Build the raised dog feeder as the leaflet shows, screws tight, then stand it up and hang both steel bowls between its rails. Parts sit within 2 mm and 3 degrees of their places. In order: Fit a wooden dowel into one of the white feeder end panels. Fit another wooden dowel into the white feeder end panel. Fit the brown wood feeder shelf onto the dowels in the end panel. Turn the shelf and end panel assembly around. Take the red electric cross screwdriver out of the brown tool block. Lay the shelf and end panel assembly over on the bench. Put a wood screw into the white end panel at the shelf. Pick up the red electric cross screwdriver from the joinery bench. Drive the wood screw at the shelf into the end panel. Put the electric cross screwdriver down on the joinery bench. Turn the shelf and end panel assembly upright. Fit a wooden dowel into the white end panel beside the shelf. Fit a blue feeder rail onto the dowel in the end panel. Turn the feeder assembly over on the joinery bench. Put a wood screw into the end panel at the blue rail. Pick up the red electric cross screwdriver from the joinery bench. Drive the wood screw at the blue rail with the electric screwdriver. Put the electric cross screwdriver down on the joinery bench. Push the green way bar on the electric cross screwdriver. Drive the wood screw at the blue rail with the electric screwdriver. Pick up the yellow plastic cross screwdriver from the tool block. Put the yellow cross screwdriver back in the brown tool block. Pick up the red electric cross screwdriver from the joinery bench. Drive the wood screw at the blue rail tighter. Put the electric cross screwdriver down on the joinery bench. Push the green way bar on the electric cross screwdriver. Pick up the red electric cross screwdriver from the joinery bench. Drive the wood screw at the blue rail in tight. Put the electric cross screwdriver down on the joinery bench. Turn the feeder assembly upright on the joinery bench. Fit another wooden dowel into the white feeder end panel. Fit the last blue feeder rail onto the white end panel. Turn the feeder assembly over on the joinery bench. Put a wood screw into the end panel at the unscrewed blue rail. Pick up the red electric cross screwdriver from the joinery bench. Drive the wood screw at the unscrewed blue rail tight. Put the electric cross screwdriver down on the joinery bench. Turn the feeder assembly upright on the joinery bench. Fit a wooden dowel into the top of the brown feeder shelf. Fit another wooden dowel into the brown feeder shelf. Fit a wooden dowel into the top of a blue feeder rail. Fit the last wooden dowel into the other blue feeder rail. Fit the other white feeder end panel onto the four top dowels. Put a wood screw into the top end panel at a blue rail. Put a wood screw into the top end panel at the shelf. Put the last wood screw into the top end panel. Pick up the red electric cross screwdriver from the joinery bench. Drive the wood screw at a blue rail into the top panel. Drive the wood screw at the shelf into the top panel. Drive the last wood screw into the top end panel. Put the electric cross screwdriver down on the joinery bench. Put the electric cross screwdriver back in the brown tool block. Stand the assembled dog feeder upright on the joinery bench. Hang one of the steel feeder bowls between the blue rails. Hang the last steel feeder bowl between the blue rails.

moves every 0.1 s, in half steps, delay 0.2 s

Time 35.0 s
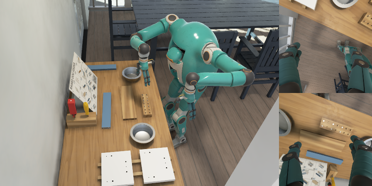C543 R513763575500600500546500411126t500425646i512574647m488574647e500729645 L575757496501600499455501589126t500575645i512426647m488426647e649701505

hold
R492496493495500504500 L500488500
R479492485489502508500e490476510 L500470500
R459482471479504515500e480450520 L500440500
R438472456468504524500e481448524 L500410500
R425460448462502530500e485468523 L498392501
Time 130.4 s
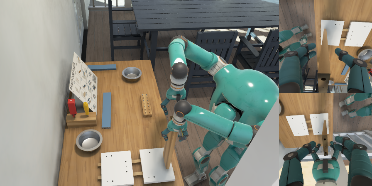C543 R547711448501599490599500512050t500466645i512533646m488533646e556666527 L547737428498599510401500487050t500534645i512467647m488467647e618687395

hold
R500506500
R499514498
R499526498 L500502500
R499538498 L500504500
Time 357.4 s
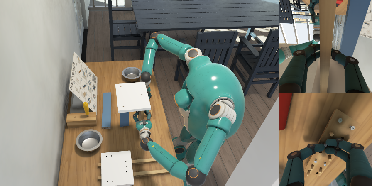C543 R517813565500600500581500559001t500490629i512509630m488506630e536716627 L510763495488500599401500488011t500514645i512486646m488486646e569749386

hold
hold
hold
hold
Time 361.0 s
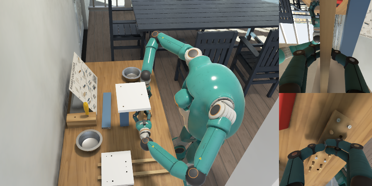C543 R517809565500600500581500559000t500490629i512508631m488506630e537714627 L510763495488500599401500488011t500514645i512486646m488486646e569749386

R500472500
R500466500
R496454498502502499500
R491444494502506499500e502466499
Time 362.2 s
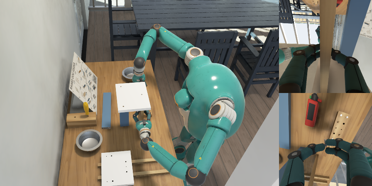C543 R503773555500600500593500537000t500490629i512508631m488506630e533697621 L510763495488500599401500488011t500514645i512486646m488486646e569748386

R467414465500534500500
R474416467500536500500
R475414466501536502500
R475414466501536502500
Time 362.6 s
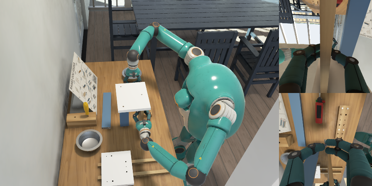C543 R495757548501600500599499517000t500490629i512508631m488506630e529691615 L510763495488500599401500488011t500514645i512486646m488486646e569748386

R474412465500536500500
R474414465500536500500e490458453
R476416463500536500500
R475418459500536500500
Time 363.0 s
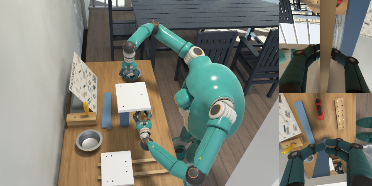C543 R490738541500600500599500490000t500490629i512508631m488506630e526684606 L510763495488500599401500488011t500514645i512486646m488486646e569748386

R471426447500534500500
R467438435501534502500
R467446425501532502500
R468454422501530502500
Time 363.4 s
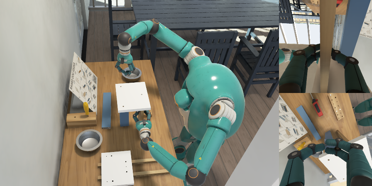C543 R484721531501600500593499464000t500490629i512508631m488506630e524676593 L510763495488500599401500488011t500514645i512486646m488486646e569748386

R472476431498526501500
R478498449498520501500
R485514473500512503500
R496520491501504502500
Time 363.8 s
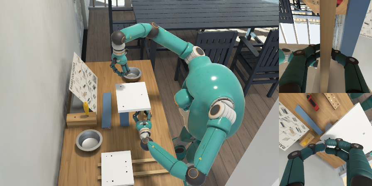C543 R477711515501600500583499444000t500490629i512508631m488506630e521672573 L510763495488500599401500488011t500515645i512486646m488487646e569749386

R500516500
R500508500
R500504500498500501500
R502502499
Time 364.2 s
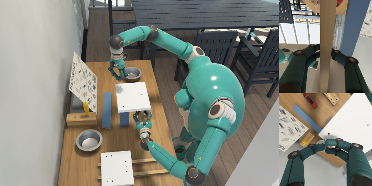C543 R475715512501600501580500440000t500490629i512508631m488506630e520674569 L510763495488500599401500488011t500514645i512486646m488486646e569749386

hold
hold
hold
R503504500500500497500
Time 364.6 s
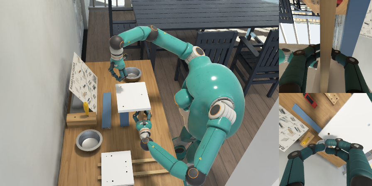C543 R475715512500600500580500440000t500490629i512508631m488506630e520674569 L510763495488500599401500488011t500514645i512486646m488486646e569749386

R507510500499500496500
R510518497498500491500
R512522496498500491500
R512520496498500491500
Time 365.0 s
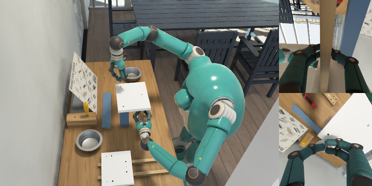C543 R476716512502600500580498440000t500490629i512508631m488506630e520675569 L510763495488500599401500488011t500514645i512486646m488486646e569749386

R510514497498500494500
hold
hold
hold
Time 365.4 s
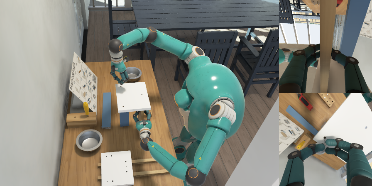C543 R479720511508600498579493440000t500490629i512508631m488506630e519677570 L510763495488500599401500488011t500514645i512486646m488486646e569749386

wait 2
R501504502
R502508503
R501510504
R500510503
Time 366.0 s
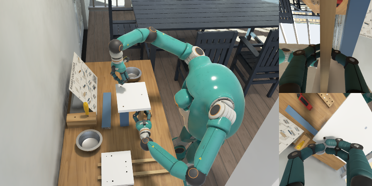C543 R479721511508600498579493440000t500490629i512508631m488506630e519677570 L510763495488500599401500488011t500514645i512486646m488486646e569749386

R500508500
R499508498
R500508497
R502508499
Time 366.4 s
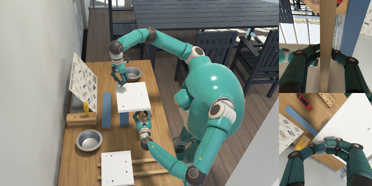C543 R479723511508600498579493440000t500490629i512508631m488506630e518678571 L510763495488500599401500488011t500514645i512486646m488486646e569749386

R500508500
R498508501
R500512500
R502512499
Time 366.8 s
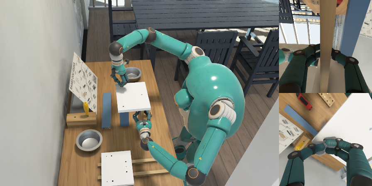C543 R479725511508600498579493440000t500490629i512508631m488506630e518679571 L510763495488500599401500488011t500514645i512486646m488486646e569749386

R501510502
R501508502
hold
hold
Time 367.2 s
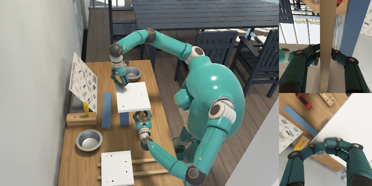C543 R479727511508600498579493440000t500490629i512508631m488506630e518680572 L510763495488500599401500488011t500514645i512486646m488486646e569749386

hold
Rt500501500i500498499
Rt500500499i500499500
Rt500498500i500502500m500502500
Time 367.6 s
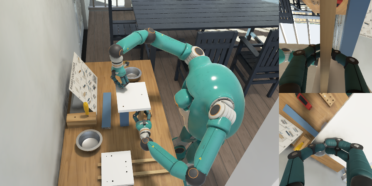C543 R479728511508600498579493440000t500490629i512508631m488506630e518680572 L510763495488500599401500488011t500514645i512486646m488486646e569749386

Rt500497500i500503500m500503500
Rt500496500i500504500m500505500
Rt500493500i500508500m500509501
Rt500495500i500506500
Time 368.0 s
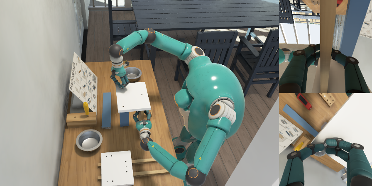C543 R479728511508600498579493440003t500488629i512510631m488508630e518680572 L510763495488500599401500488011t500515645i512486646m488487646e569749386

hold
Rt500499500
hold
hold
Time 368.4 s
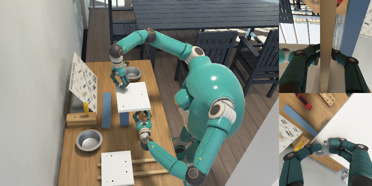C543 R479728511508600498579493440017t500482629i512517631m488516631e518680572 L510763495488500599401500488011t500515645i512486646m488486646e569749386

hold
hold
hold
hold
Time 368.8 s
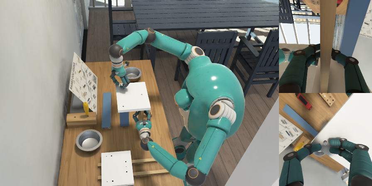C543 R479728511508600498579493440017t500482629i512517631m488517631e518680572 L510763495488500599401500488011t500515645i512486646m488487646e569749386

R500496500
R500488500
R502476499
R502470499
R500470500
R500478500
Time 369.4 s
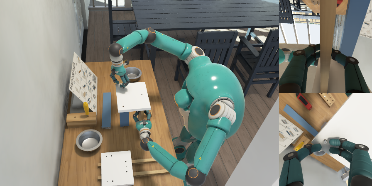C543 R479725511508600498579493440017t500482629i512517631m488517631e518679572 L510763495488500599401500488011t500515645i512486646m488486646e569749386

R501488502
R501494502
hold
hold
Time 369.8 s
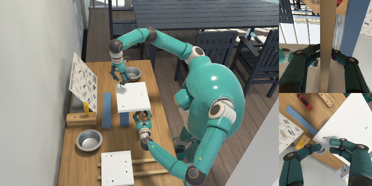C543 R479720511508600498579493440017t500482629i512517631m488517631e519677570 L510763495488500599401500488011t500515645i512486646m488487646e569749386

hold
Rt500498502i500502502m500503502
Rt500486512i500514511m500514511
Rt500467518i500535517m500535517
Rt500452514i500544514m500544514
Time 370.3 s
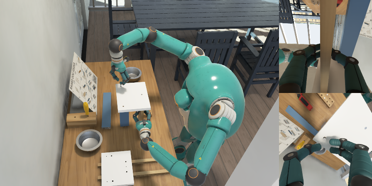C543 R479720511508600498579493440020t500481631i512518632m488518632e519677570 L510763495488500599401500488011t500515645i512486646m488487646e569749386

Rt500458504i500539505m500539505
Rt500473498
Rt500489497i500514497m500514498
hold
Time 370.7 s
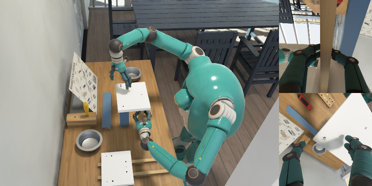C543 R479720511508600498579493440115t500432647i512564649m488564648e519677570 L510763495488500599401500488011t500515645i512486646m488487646e569749386

Ri500504499
R504498502500496500500t500508500i500491500m500490500
R508494507498488501500t500513500i500488500m500488500
R513486515497474502500t500512500i500489500m500489500
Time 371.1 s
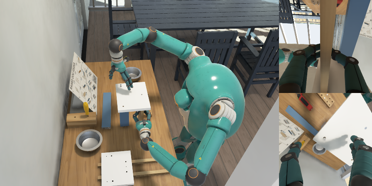C543 R479720511508600498580493440126t500426645i512573646m488574647e519677570 L510763495488500599401500488011t500515645i512486646m488487646e569749386

R521478525498460504500t500509499i500490499m500490499
R526472528496450505500t500506500i500489500m500489500
R530470530495444506500t500505500i500489500m500489500
R528480534495442504500t500506500i500488500m500489500
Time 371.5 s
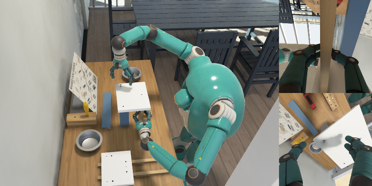C543 R482717515506600498591494460100t500440646i512558647m488558647e520676575 L510763495488500599401500488011t500515645i512486646m488487646e569749386

R519500536497444502500t500507500i500488500m500489500e510502545
R508526538500444503500t500508500i500490500m500489500
R498550541501444502500t500508500i500495500m500495500
R490570544501444502500t500508500i500497500m500496500
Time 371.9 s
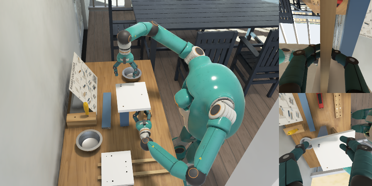C543 R487714522503600497600497501079t500448646i512544647m488545647e522675585 L510763495488500599401500488011t500515645i512486646m488487646e569748386

R490574544501442502500t500508500
R490574544501442502500t500506500i500491499m500491499
R489574543501444502500t500502500i500499500m500499500
R490574544501444502500t500508499i500495499m500495499
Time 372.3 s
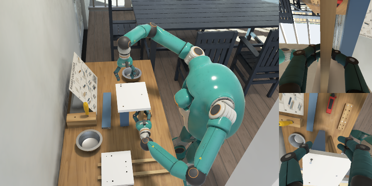C543 R484731533502600499588498547063t500458646i512538646m488538647e522685597 L510763495488500599401500488011t500515645i512486646m488487646e569748386

R490572544503444500500t500501500i500503500m500503500
R490572544501444502500i500503500
R490574544501444502500
R490574544501444502500
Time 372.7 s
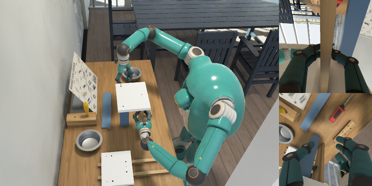C543 R482747543501600501561498579059t500461646i512537646m488537646e522694605 L510763495488500599401500488011t500515645i512486646m488487646e569748386

R490574544501442502500
R490574544501442502500e511526529
R490574544501444502500
R492570543501444502500
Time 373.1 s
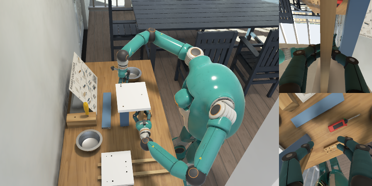C543 R480763552499600502522498597061t500460646i512539646m488538646e525701611 L510763495488500599401500488011t500515645i512486646m488487646e569748386

R494562539501442502500
R497552530504442499500
R501540522505442496500
R505532514504442495500
